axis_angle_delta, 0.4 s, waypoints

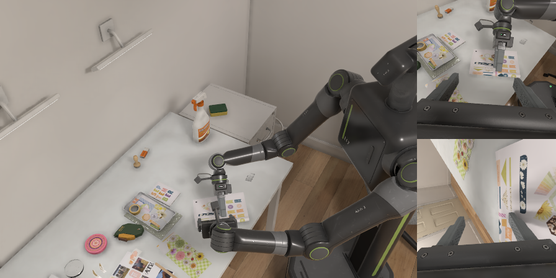R 587 -97 112, 8 79 -61, -7 -61 -79, 80. L 644 25 261, -7 -76 -64, -100 9 0, 100. Camera 813 808 1436, -14 -70 -70, -98 21 -2

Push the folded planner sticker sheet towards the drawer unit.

right position: -4.2 -4.7 -0.2; rotation: -0.01 0.00 -1.00 6.7; gripper: 8.0
left position: -0.1 -0.1 0.1; rotation: 0.80 -0.60 -0.01 0.1
